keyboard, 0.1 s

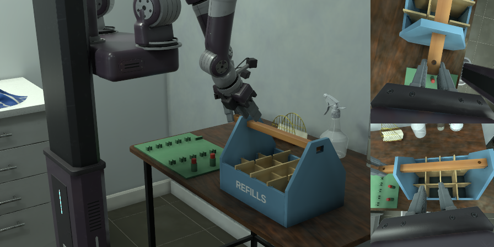R 177 418 1382, 49 77 42, 65 1 -76, 30. L 151 497 1610, 18 93 -31, -85 -2 -53, 26. Base. Camera 701, -1 30 95, 100 3 0

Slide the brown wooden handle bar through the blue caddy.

L> s1 x25
